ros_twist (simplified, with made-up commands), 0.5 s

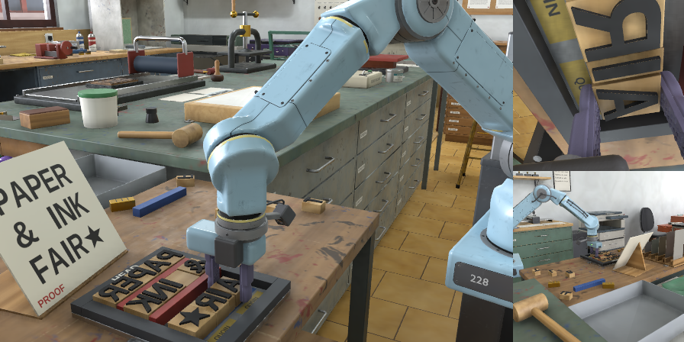R 589 -259 26, -1 0 -100, 18 -98 0, 41. Base. Camera 1044 132 388, -74 -60 -30, -63 78 0

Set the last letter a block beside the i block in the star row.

twist: {linear: {x: 0.000, y: 0.001, z: -0.003}, angular: {x: 0.00, y: 0.00, z: 0.00}}
gripper: {position: 0.051}
cmd_vel: {linear: {x: 0.000, y: 0.000}, angular: {z: 0.000}}
